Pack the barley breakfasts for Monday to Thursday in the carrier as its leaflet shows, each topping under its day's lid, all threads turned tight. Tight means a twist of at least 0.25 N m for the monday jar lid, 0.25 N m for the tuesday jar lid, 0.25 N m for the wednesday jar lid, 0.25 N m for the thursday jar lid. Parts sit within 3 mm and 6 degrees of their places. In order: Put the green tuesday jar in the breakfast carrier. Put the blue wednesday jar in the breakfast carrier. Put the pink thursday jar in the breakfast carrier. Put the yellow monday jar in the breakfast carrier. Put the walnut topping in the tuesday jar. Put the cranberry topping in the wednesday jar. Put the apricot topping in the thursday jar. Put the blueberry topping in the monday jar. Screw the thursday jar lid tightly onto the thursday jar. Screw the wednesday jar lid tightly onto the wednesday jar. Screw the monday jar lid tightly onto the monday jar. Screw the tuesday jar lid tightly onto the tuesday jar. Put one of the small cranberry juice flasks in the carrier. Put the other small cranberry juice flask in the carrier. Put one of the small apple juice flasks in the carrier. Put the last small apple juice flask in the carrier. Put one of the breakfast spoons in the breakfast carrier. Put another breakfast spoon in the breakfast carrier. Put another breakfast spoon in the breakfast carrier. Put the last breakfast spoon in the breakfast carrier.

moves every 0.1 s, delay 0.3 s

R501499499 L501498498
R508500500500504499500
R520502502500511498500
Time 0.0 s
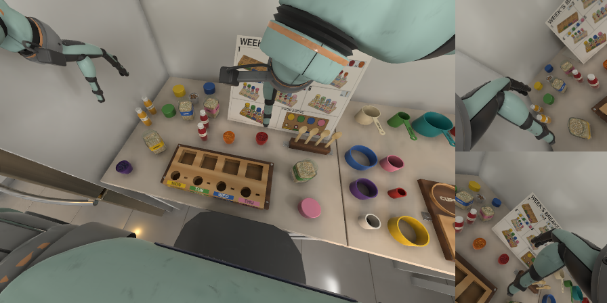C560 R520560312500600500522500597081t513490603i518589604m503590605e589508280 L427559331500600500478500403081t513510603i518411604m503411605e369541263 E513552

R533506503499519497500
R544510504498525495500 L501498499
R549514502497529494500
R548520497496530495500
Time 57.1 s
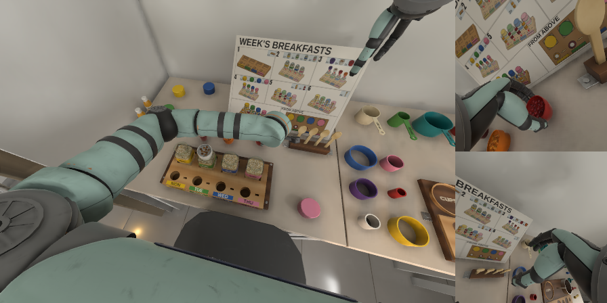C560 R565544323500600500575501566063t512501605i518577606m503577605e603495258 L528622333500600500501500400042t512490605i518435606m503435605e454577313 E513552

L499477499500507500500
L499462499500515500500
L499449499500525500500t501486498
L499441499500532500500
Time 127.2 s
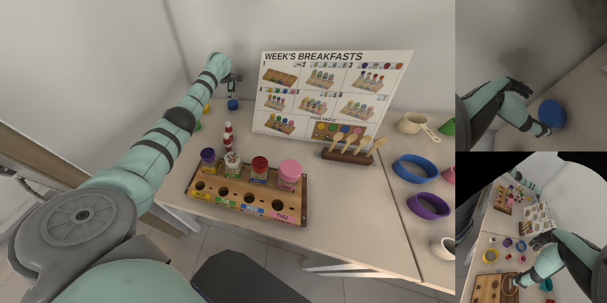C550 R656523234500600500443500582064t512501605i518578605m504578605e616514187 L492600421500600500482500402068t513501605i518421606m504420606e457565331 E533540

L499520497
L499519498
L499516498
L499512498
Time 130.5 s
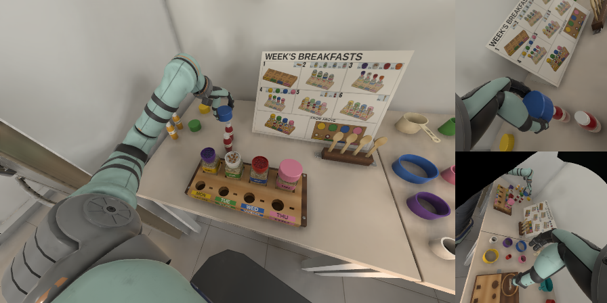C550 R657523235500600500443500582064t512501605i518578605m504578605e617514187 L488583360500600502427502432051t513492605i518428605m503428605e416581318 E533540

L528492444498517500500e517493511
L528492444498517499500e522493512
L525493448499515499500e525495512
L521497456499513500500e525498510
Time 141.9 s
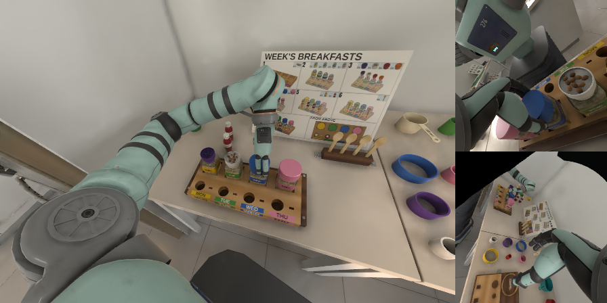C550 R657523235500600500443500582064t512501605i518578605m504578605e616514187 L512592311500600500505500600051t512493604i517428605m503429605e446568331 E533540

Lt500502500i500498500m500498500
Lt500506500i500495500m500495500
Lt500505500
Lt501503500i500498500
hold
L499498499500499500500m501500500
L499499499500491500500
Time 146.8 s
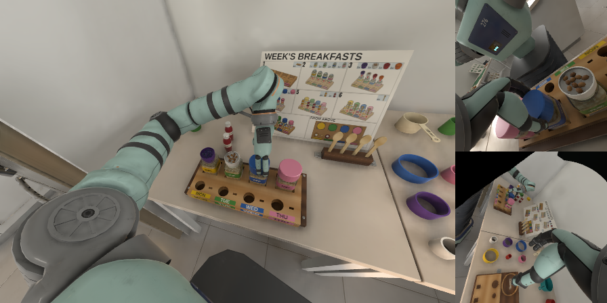C550 R656523234500600500443500582064t512501605i518578605m504578605e616514187 L512592311501600499504501600051t513492605i518428605m503429605e446568331 E533540

Lt500501500i500501500m500501500
Li500499500m500499500
Lt500501500i500498500m500498500
Lt500502500i500498500m500498500
Lt500503500i500498500m500497500
Lt500505500i500496500m500495500
hold
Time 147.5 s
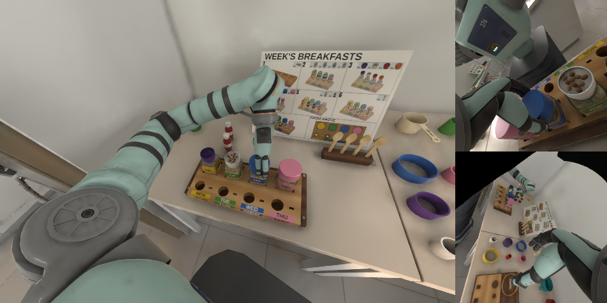C550 R656523235500600500443500582064t512501605i518578605m504578605e616514187 L512592311500600499504501600055t513494605i518426605m503427605e446567331 E533540

Lt500502500i500499500
hold
L499499499500495500500e499506498
L499499499500487500500e493509497
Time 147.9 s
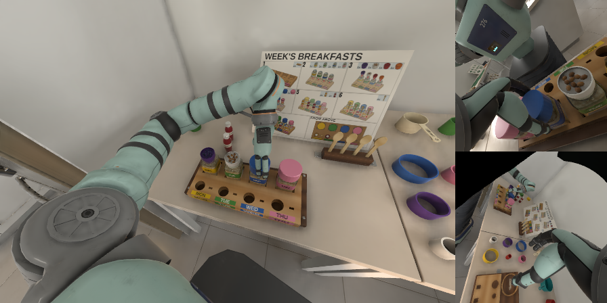C550 R656523234500600500443500582064t512501605i518578605m504578605e616514187 L512592311500600499504501600064t513499605i518422605m503423605e446567331 E533540

L498499500500478500500
L498498500500470500500
L498498499500461500500e474515492
L498499499500453500500
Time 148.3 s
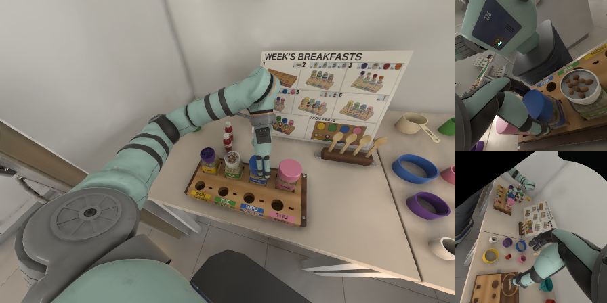C550 R657523234500600500443500582064t512501605i518578605m504578605e616514187 L512592311500600500490500600064t512499605i518423605m503422605e444569330 E533540

L499500500500448499500
L499499500500446499500e468505489
L499498500500448499500
L499499500500451499500e482494495
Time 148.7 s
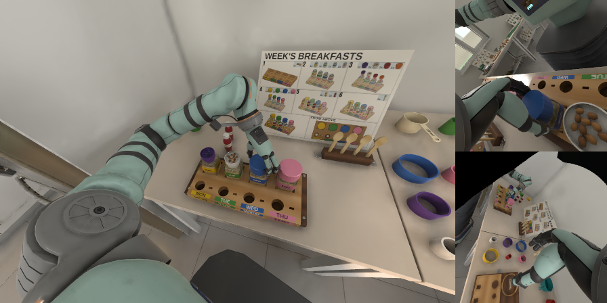C550 R656523234500600500443500582064t512501605i518578605m504578605e616514187 L512592311500600500432500573064t512499605i518423605m503422605e433574327 E533540

L499499499499458499500
L499498499499469499500
L499498499500481500500
L499499500500491500500
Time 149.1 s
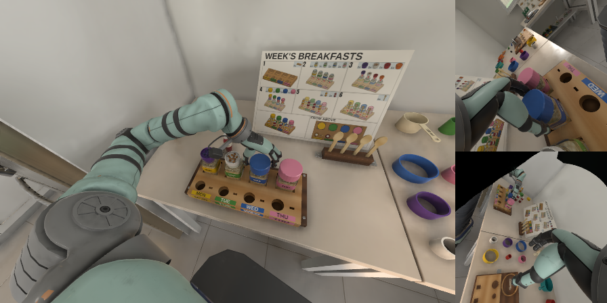C550 R657523235500600500443500582064t512501605i518578605m504578605e617514187 L512592311500600500400500504064t513499605i518423605m503422605e421573323 E533540

L499499500500496500500
hold
hold
Lt500498500i500503500m500503500
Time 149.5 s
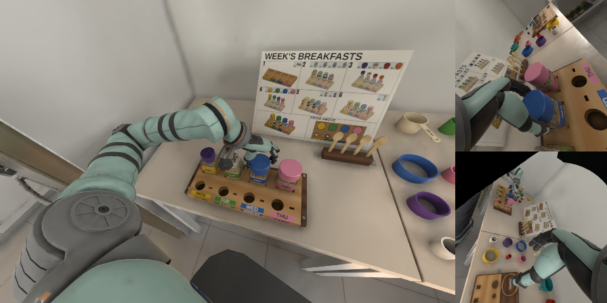C550 R657523235500600500443500582064t512501605i518578605m504578605e616514187 L512592311501600500402501479064t513499605i518423605m503422605e420570324 E533540

Lt500492500i500508500m500509500
Lt500489500i500512500m500512500
Lt500489500i500512500m500512500
Lt500498500i500502500m500499500
Lt500491500i500505500m500499500
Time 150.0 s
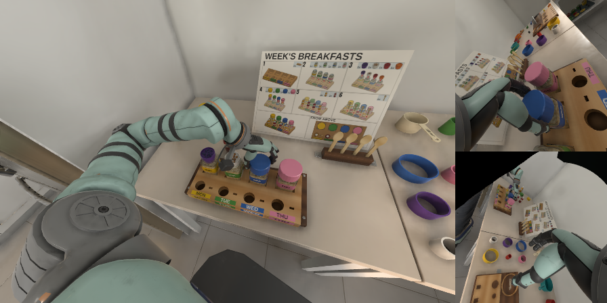C550 R657523235500600500443500582064t512501605i518578605m504578605e616514187 L512592311501600500402500478055t513495605i518427605m503428605e420570324 E533540

Lt501484499i499509499m501501499
Lt501483499i499510499m501504499
L499499499500502500500t501483498i499512499m500506499
L499499499500509500500t501483498i500513499e501507498
L499499499500518500500
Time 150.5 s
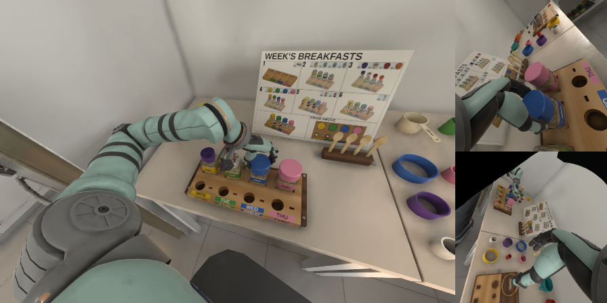C550 R657523235500600500443500582064t512501605i518578605m504578605e617514187 L512592311501600500402500478052t513494605i518428605m503429605e420570324 E533540

L499499500500527500500m501505499
L499499500500534500500e506508499
L499499499500540500500
L499499499501543499500e519506505
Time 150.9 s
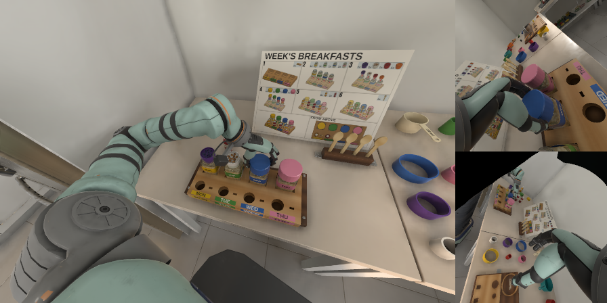C550 R657523235500600500443500582064t512501605i518578605m504578605e616514187 L512592311500600500400500498051t513493605i518428605m503430605e420572324 E533540

L499499500501537499500
L498498500500530500500
L498498499500526500500
L499499499500525500500
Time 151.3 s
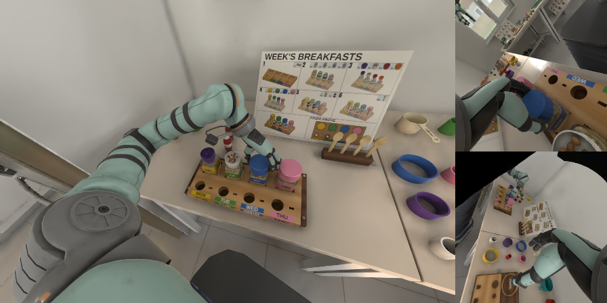C550 R657523235500600500443500582064t512501605i518578605m504578605e616514187 L512592311501600500416501555051t513493604i518428605m503429605e425575324 E533540

L498499500501526500500
L498498500501526500500t497483498e521496505
L498498499500526500500t494484498
L497499499500524500500
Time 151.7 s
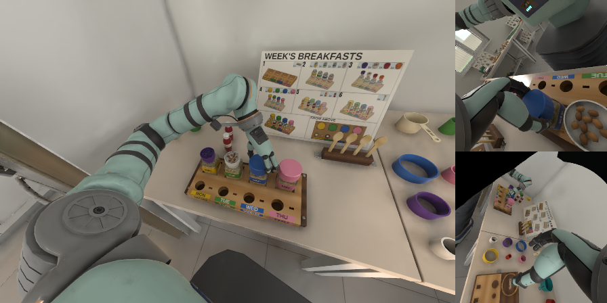C550 R656523234500600500443500582064t512501605i518578605m504578605e616514187 L512592311501600499446501584051t516493605i517428605m503430605e432573327 E533540

L497499500501518500500t491484498
L498499500501511500500
Lt489484498
Lt487484498
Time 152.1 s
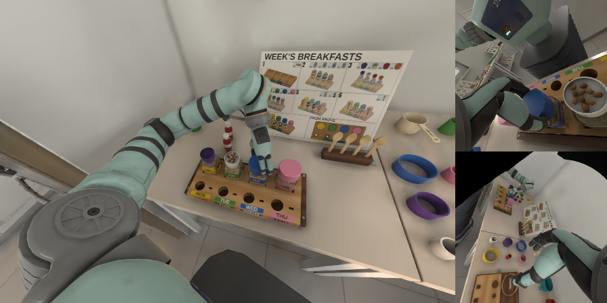C550 R656523235500600500443500582064t512501605i518578605m504578605e616514187 L512592311501600499478501598050t519492604i516428605m502430605e440571329 E533540

hold
hold
R499508503500504500500 Lt494489499i502511500m501503500
R500519508500508500500 Lt497496500i501504500m501501500
R502528512500512500500 Lt500501500i500499500m500499500
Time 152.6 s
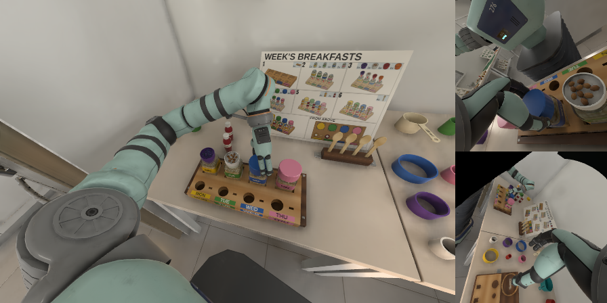C550 R656523235500600500443500582064t512501605i518578605m504578605e616514187 L512592311501600499483501599050t518492605i515428605m502430605e442570330 E533540

R503534515500516500500 Lt500501500i500499500m500499500
R502533515501516500500 Lt499502500i500498500m500498500
R501528513501513499500 Lt500502500i500498500m500498500
R501520509501510499500 L498499499500501500500t499506500i500495500m501494500
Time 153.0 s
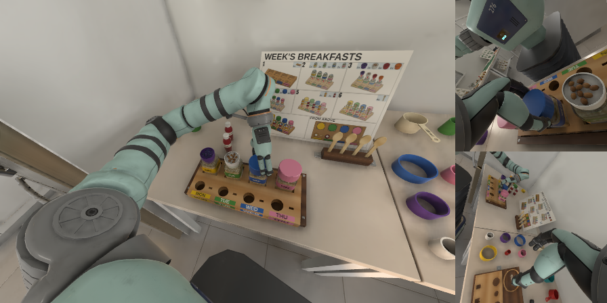C550 R658534239500600499456501590064t512501605i518578605m504578605e618519182 L512592311501600500484501599053t519493605i515426605m502429605e442570330 E533540

R500513506501506500500 L498496500t497505500i501496500m501494500
R499506502501503500500 L499484500500499500500t496503500i502498500m501496500
L499470499500496500500t496501500i502501500
L498456499500484500500t497500500m501500500
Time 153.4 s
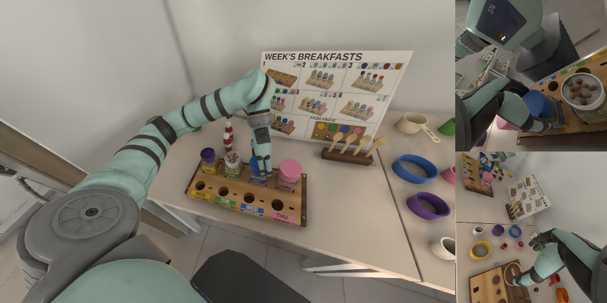C550 R659545244500600500472500596064t512501605i518578605m504578605e618524176 L512592311501600499485501599061t518497605i515422605m502425605e442570330 E533540

L499446500500472500500t498500500e488472504
R498498500 L501442501500467500500e489470503
L504442502499466500500t499500500
L510444504499466500500
